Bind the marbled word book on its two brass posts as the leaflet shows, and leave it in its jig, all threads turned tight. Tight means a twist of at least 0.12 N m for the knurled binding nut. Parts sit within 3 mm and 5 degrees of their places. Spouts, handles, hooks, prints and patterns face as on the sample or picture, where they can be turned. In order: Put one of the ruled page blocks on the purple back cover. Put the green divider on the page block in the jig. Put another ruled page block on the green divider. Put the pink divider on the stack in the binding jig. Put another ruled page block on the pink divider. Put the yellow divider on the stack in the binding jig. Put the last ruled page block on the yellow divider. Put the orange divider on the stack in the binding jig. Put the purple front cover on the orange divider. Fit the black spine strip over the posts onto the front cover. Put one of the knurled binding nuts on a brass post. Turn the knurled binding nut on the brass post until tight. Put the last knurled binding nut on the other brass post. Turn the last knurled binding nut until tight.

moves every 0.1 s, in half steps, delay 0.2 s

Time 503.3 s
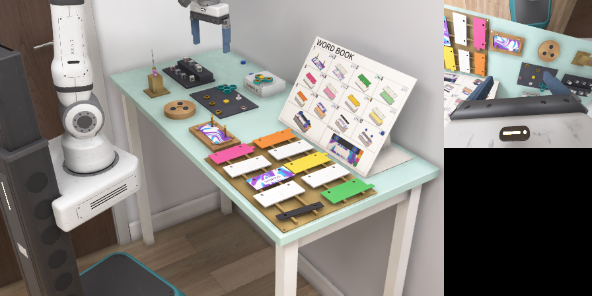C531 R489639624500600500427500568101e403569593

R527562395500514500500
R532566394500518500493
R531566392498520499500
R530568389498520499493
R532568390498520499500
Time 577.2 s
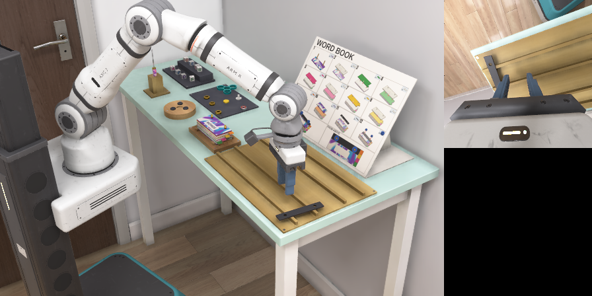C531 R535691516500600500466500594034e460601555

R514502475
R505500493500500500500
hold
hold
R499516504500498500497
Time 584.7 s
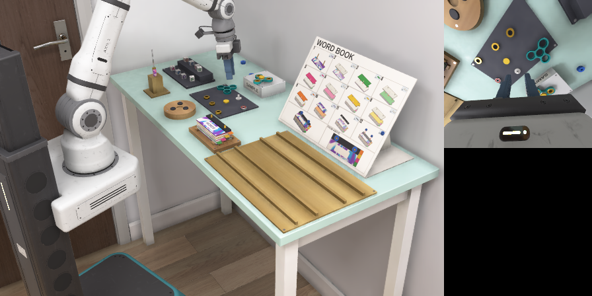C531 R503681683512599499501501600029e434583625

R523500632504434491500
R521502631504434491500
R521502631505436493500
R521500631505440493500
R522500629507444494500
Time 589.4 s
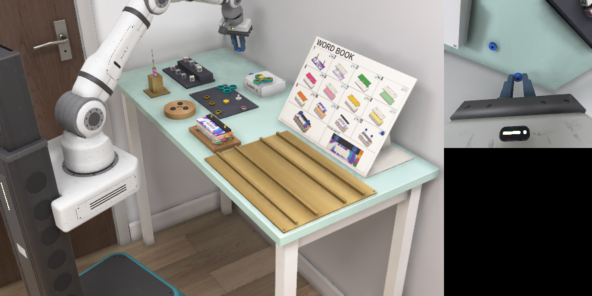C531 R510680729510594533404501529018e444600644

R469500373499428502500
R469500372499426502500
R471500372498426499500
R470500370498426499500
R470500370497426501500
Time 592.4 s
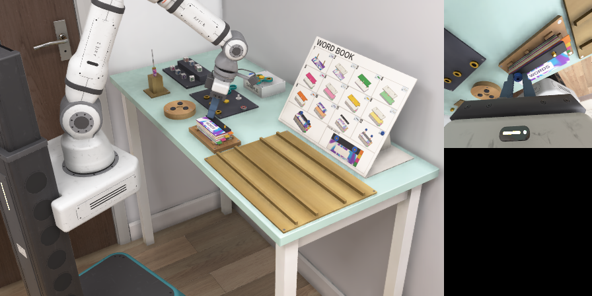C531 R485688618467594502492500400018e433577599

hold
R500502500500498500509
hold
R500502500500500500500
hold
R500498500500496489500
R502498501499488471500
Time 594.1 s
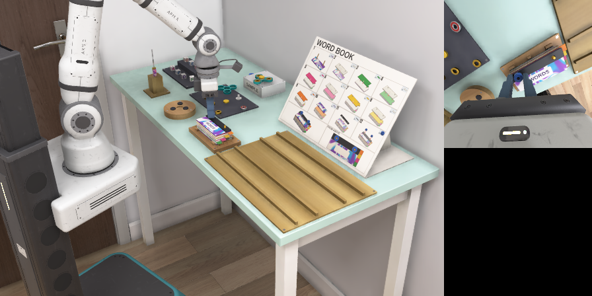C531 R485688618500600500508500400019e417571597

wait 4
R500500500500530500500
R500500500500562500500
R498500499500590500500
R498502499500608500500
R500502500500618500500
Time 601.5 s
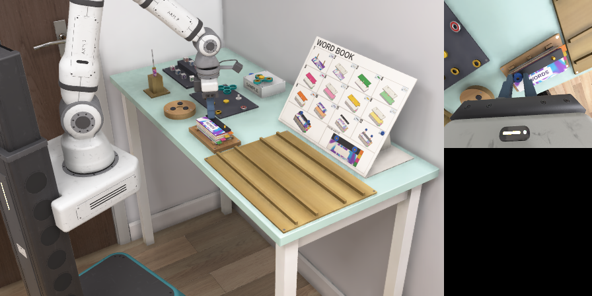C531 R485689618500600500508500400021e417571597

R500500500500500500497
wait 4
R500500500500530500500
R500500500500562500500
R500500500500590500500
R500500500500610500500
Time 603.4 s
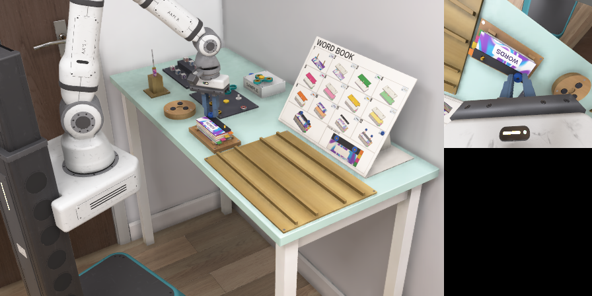C531 R485689618501600500419501559018e417571597

R498500499501618503500
R498500499499620502500
R498500499499620502500
R496500499500618500500
R498500499500618500500
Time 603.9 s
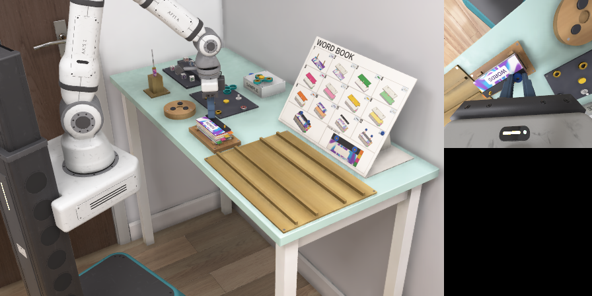C531 R485689618500600500518500598018e417571597

R497500501500620500500
R497500501501620503500
R497500501501620503500
R497500501500620500500
R497500501500618500500
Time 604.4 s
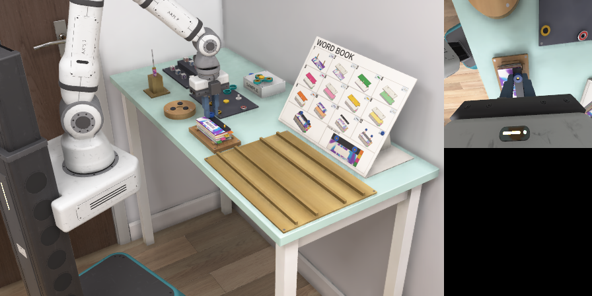C531 R485689618500600500599500517018e417571597

R498500499502618501500
R500500500501616503500
R500500500499598502500
R499500502500572500500
R498500499500540500500
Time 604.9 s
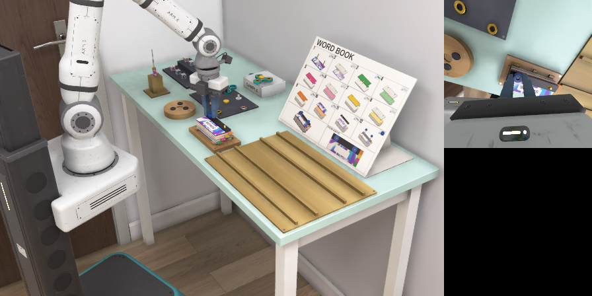C531 R485689618500600500570500428018e417571597

hold
R500500500
hold
R500500500500500500509
hold
hold
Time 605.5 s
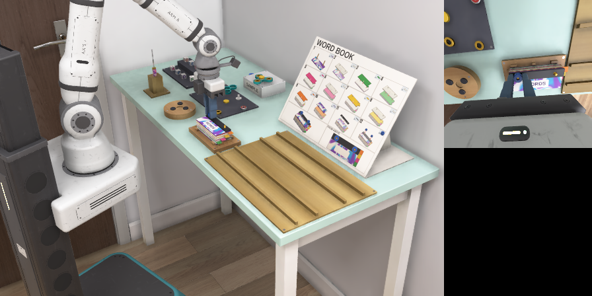C531 R485689618500600500550500413018e417571597

hold
R500498500500494500500
R500498500500470500500
R500500500500440500500
R500500500500412500500
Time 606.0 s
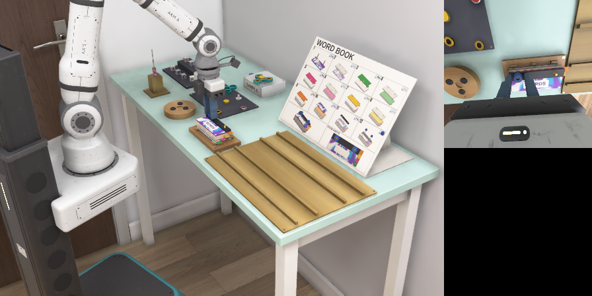C531 R485689618500600500553500415027e417571597

R500500500500392500500
R500500500500382500500
R500500500500380500500
R500500500500382500500
R500498500500382500500
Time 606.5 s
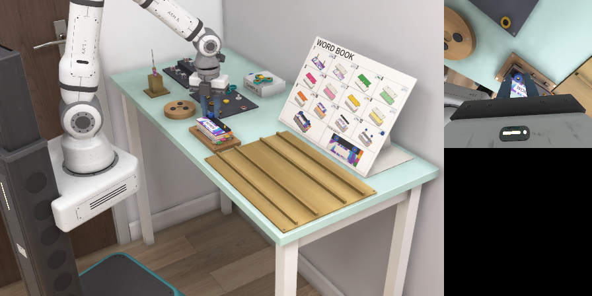C531 R485689618500600500600500491027e417571597

R500500500500382500500
R500500500500380500500
R500500500500380500500
R500500500500382500500
R500500500500382500500
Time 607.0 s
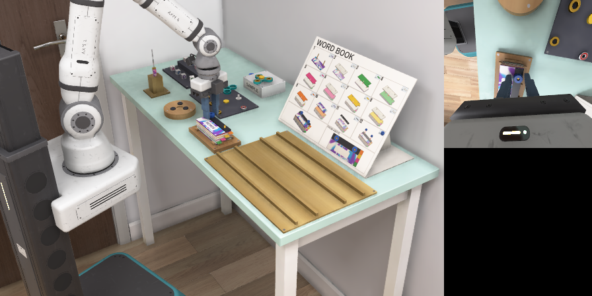C531 R485689618500600500552500585027e417571597

R500500500500380500500
R500498500500380500500
R500498500500382500500
R500500500500382500500
R498500499500380500500
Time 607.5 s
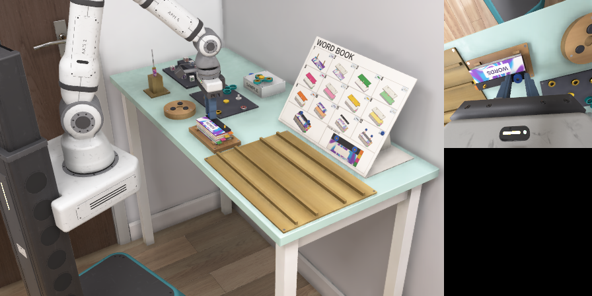C531 R485689618500600500447500585027e417571597

R500500500500380500500
R500500500500382500500
R500500500501382498500
R500500500501380498500
R500500500500380500500
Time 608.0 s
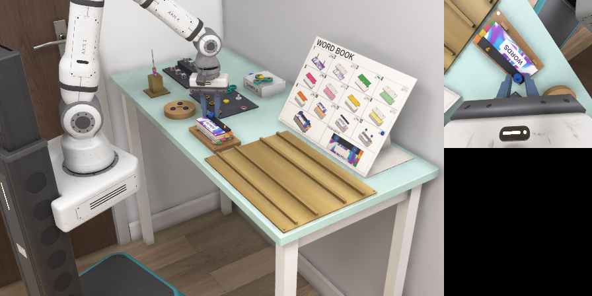C531 R485689618500600500400500491027e417571597

R500500500498382499500
R500500500500382500500
R498498499500384500500
R501500498500404500500
R500500500500428500496
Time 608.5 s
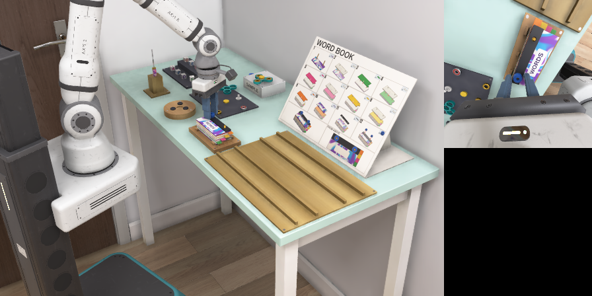C531 R485689618500600500464500407027e417571597

R500500500500460500500
R500500500500486500496
R500500500500498500496
R500500500500500500496
R500500500500502500496
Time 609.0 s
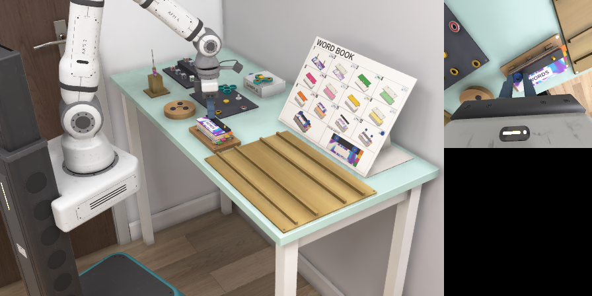C531 R485689618500600500508500400019e417571597

hold
R500500500500500500496
R500500500500500500496
R500500500500500500505
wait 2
R500500500500530500500
R500500500500562500500
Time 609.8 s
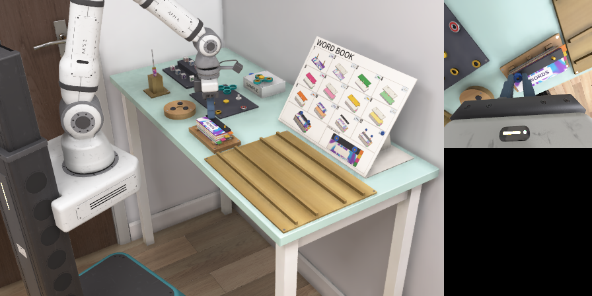C531 R485689618500600500508500400018e417571597

R500500500500590500500
R500500500500608500500
R500500500500616500500
R500500500500618500500
R498500499500620500500
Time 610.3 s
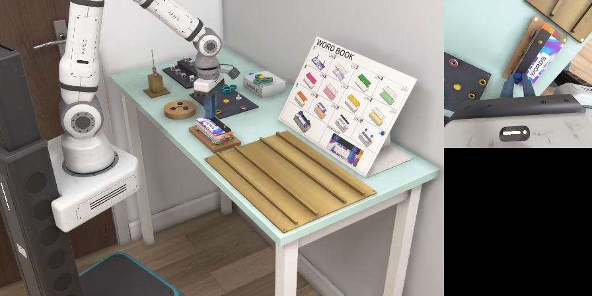C531 R485689618500600500439500420018e417571597

R499500497500620500500
R499500497500620500500
R499500497499620502500
R498500499499618502500
R496500499499618502500
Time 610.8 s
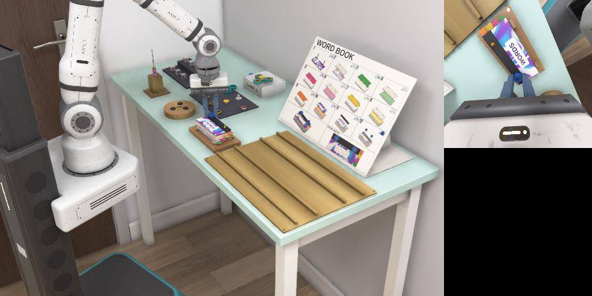C531 R485689618501600500405500530018e417571597

R496500499499620502500
R496500499499620502500
R496500499499618502500
R496500499501618503500
R496500500501620503500
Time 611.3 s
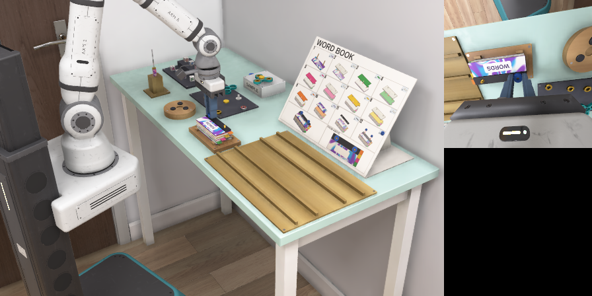C531 R485689618501600500474500596018e417571597

R496500500499620502500
R496500500499618502500
R496500500501618503500
R497500501502620501500
R497500501502620501500
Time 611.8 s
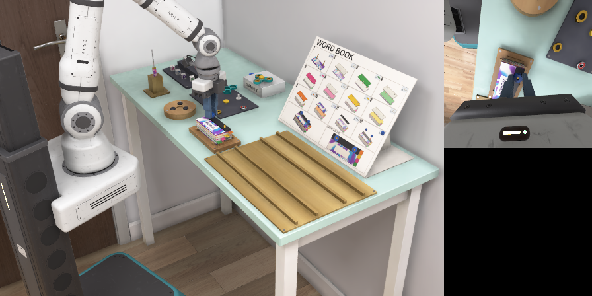C531 R485689618501600500574500567018e417571597

R497500501502620501500
R497500501502620501500
R499500502502620501500
R499500502501616503500
R499500502499598502500
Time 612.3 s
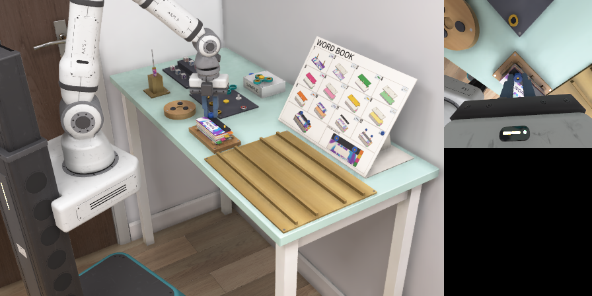C531 R485689618501600500588499453018e417571597

R498500499500574500500
R498500499500542500500
R498500499500516500500
hold
hold
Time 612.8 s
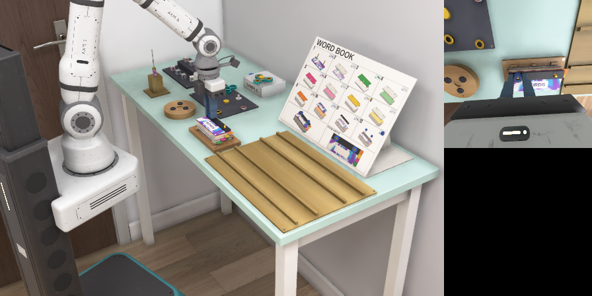C531 R485689618500600500551500414018e417571597

R498500499500502500510
hold
hold
hold
hold
hold
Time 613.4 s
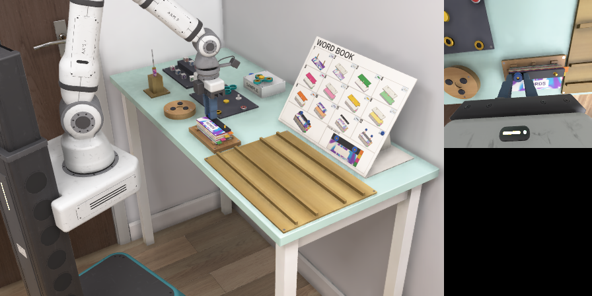C531 R485689618500600500550500413027e417571597

R502500501500484500500
R502500501500456500500
R500498500500426500500
R500498500500400500500
R500500500500386500500
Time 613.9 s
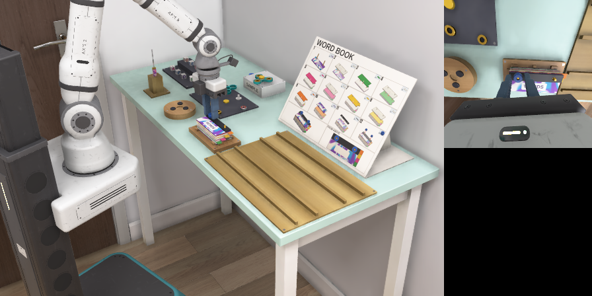C531 R485689618500600500574500433027e417571597

R500500500500382500500
R500500500500394500500
R500500500500414500500
R500500500500442500496
R500500500500474500500
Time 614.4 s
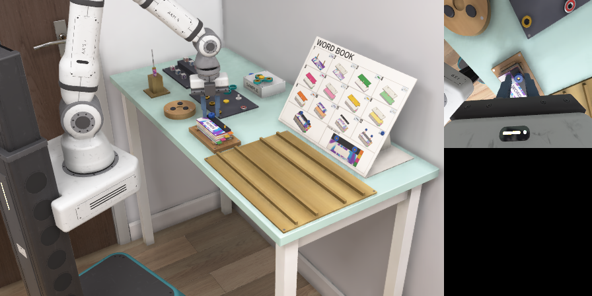C531 R485689618500600500597500523027e417571597

R500498500500494500496
R500500500500500500496
R500500500500500500496
R500500500500500500496
hold
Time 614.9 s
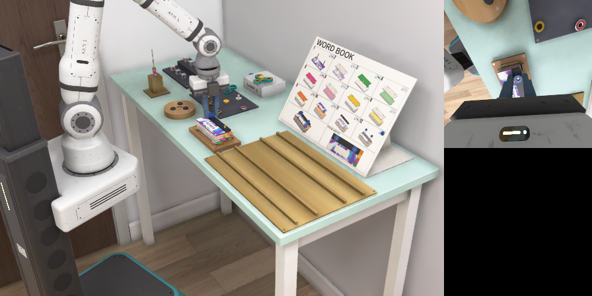C531 R485689618500600500594500535018e417571597

R498500499500500500496
R498500499500500500496
R498500499500502500505
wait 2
R498500499499530502500
R498500499499562502500
R500502500500592500500
R498502499500612500500
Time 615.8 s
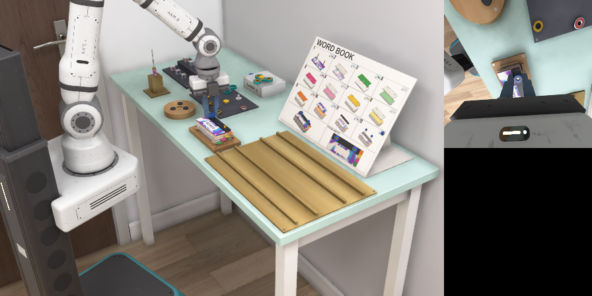C531 R485689618500600500598500521018e417571597

R498502499499620502500
R496504499499618502500
R496504499500602500500
R496502499500580500500
R496502500501546503505
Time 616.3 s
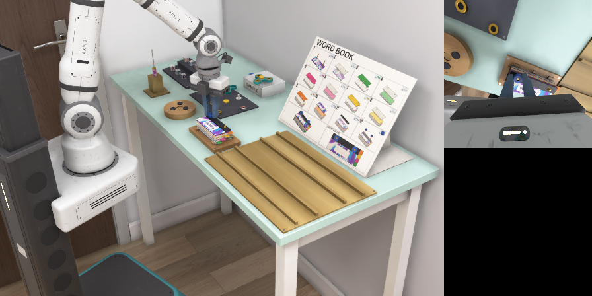C531 R486689618501600500567499426019e417571597

R497502501499520502500
hold
hold
hold
hold
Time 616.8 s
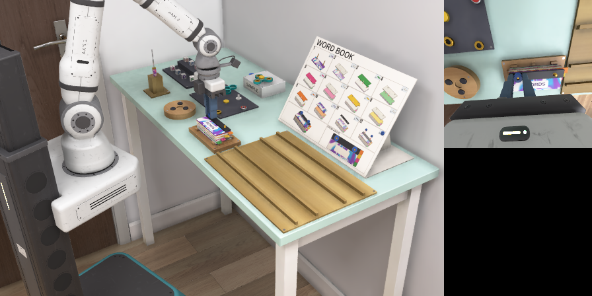C531 R485689618500600500550499414018e417571597

R498502499502500501510
R498502499502500501509
R500500500500502500500
hold
hold
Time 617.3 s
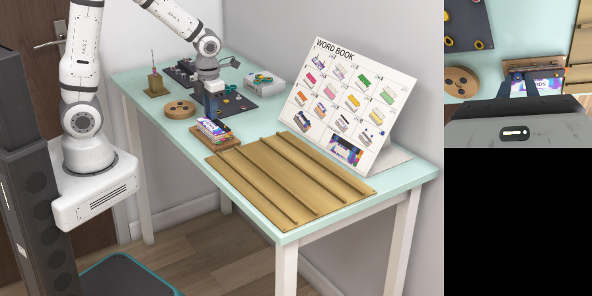C531 R485689618500600500550500413027e417571597

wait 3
R502478505
R506458517500496500500
R517458554500480500500
R531470590500458500500
R538486610500430500500
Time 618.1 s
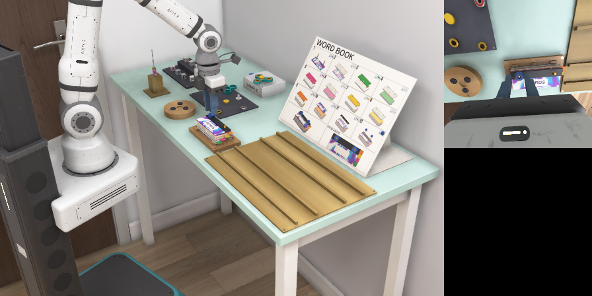C531 R487683623500600500555500416027e416571598

R536496609500408500503
R535502602500398500500
R532502592502394501500
R532500588502392501500
R530500587502394501500
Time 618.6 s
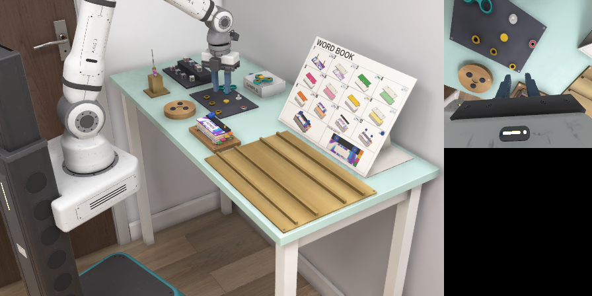C531 R496681651500600499599500484030e428576610

R529502589500394500500
R530502587501394498500
R530500587503394499500
R530500587502392501500
R530502587500392500500
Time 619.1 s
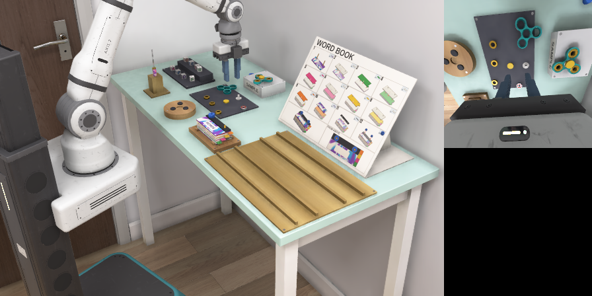C531 R505681675500600500567500574030e438584623

R530502587500394500500
R530500587500394500500
R531500590502394501503
R533502601502398501500
R536506609501408498500
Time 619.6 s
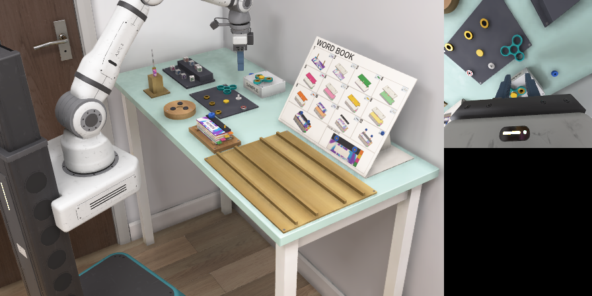C531 R512681696500600499484501599030e448598639

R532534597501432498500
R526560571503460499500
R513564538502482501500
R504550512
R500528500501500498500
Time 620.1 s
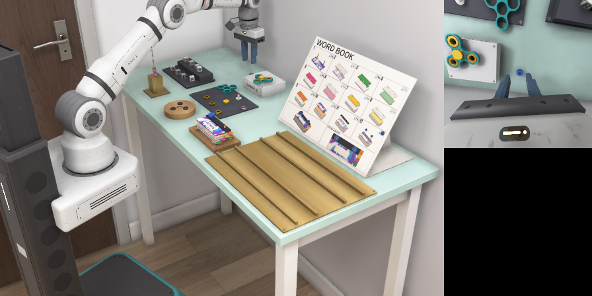C531 R520689720500600500428500570033e457622654

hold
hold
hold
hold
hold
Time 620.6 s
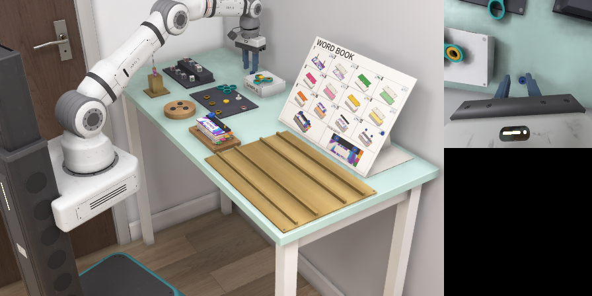C531 R520695720500600500428500569033e457622654

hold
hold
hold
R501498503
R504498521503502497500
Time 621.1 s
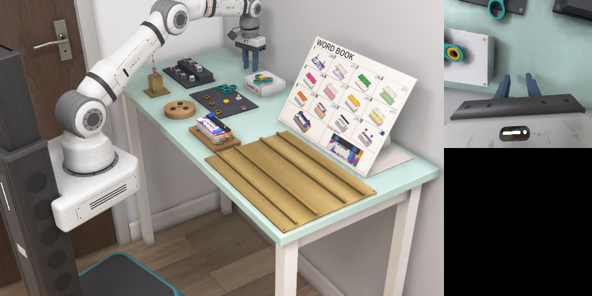C531 R520695720500600500428500569033e457622654

R511498543507504492500
R517498569517510483500
R522498584525514475500
R520496573520512478500
R513500553512506487500
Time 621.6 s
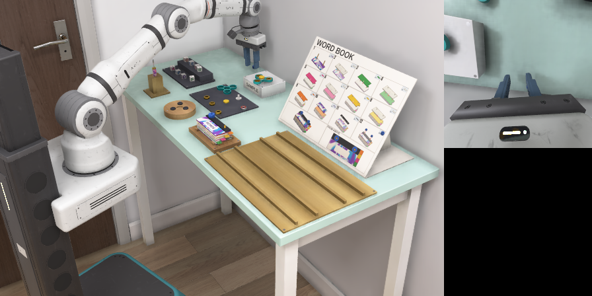C531 R523694731509599509432500573033e456627659

R509502527
R503500508503502499500
R502496501501502498500
R500498500
hold
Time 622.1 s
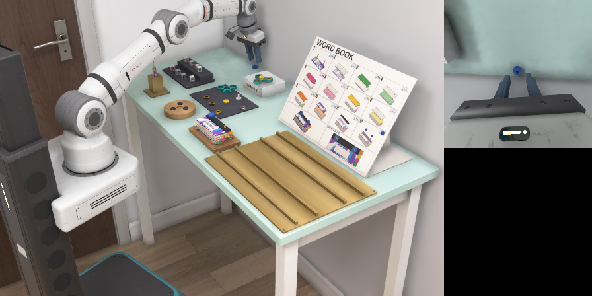C531 R526694741518597515435500576033e455632661

R498502499500500500497
R499514497
R499528497
R501532498
R501526498500498500497
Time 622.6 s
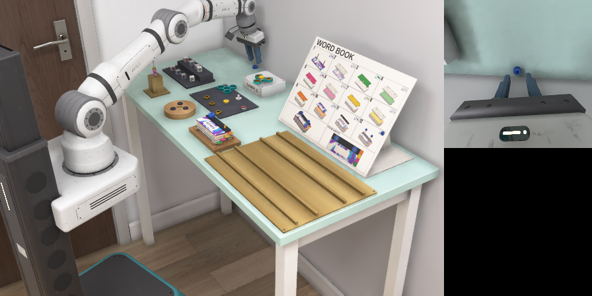C531 R526696741518597515435500576030e455632661

R500514500
hold
hold
R498500499500502500497
hold
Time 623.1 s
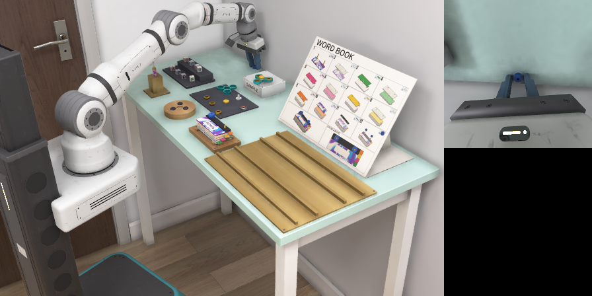C531 R526701741518597515435500576027e456633662

R500500500500500500497
hold
R500500500500500500497
hold
R500500500500500500497
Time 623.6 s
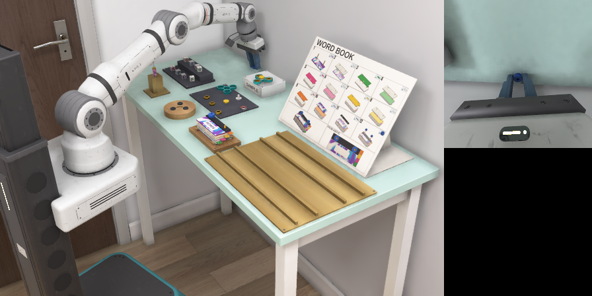C531 R526701741518597515435500576018e456633662

hold
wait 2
R500476500
R499450497
R497416490500496500500
R496400479500490500500
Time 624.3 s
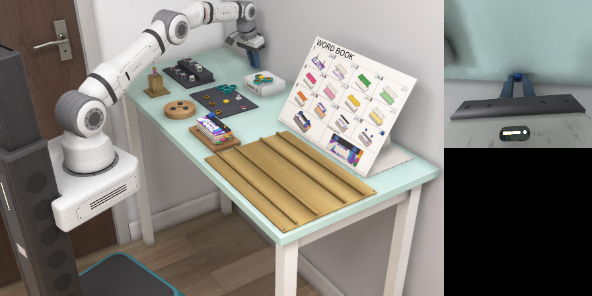C531 R526696741518597515435500576018e455632661

R492426449500484500500
R484466421500478500500
R479486401500468500500
R475492389500454500500
R472498375500440500500
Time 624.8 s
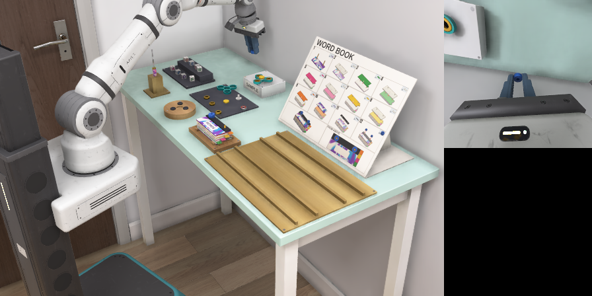C531 R523681725515597518422500563018e451609648

R470500370499432502500
R470500370499428502500
R470500370497426501500
R470500370498426499500
R470500370498426499500
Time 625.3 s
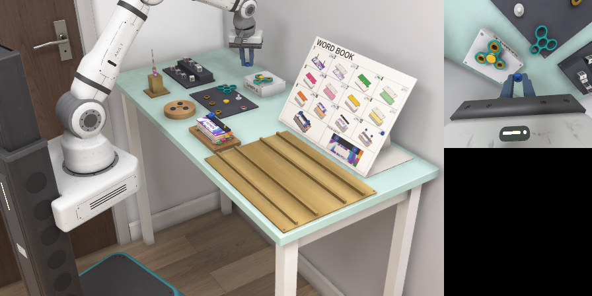C531 R515681691502597524400500506018e445589626

R471500368497426501500
R472500366497426501500
R472500366497426501500
R470500365497426501500
R472502366497428501500
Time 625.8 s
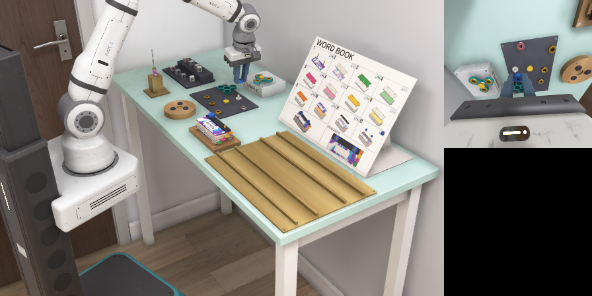C531 R506681651486597519423501436018e440581610

R472500366497432501500
R474500365497440501500
R476500366497452501500
R477502374497466501500
R480502395497478501500
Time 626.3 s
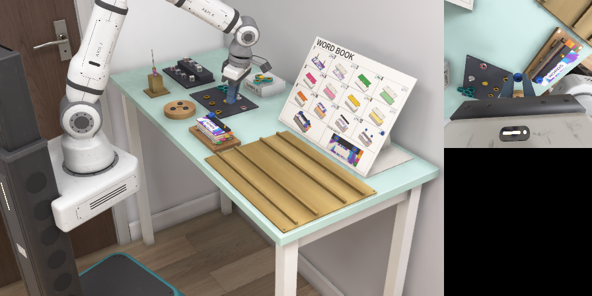C531 R499681616478597509466501406018e434577598

R486504421497488501500
R493506452
R496506477
R500506489
R500504494
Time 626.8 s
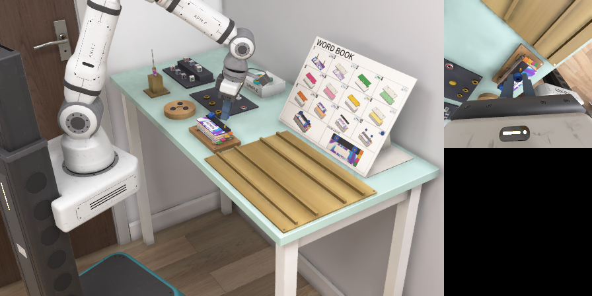C531 R496682601477597506474500404018e431575592

hold
R500500500
hold
hold
R498512499
R496522500
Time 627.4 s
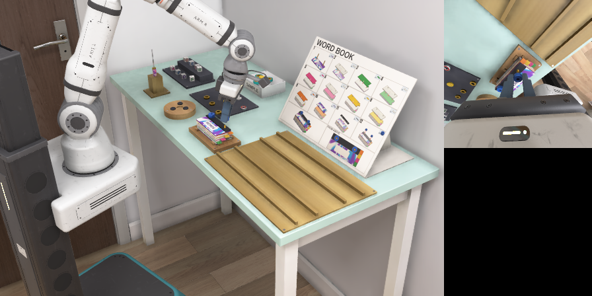C531 R496683600477597506474500404018e432576592

R497522501
R497516501
R497512501
R500512500
R500508500
